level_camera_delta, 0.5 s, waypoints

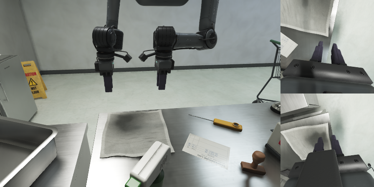R -133 299 616, 0 100 0, -9 0 100, 28. L 95 298 639, 0 100 0, -10 0 100, 28. Base. Camera 1344, 0 47 88, 100 -1 0

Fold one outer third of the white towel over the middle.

R498612499 L497613500500499499500 B500500500
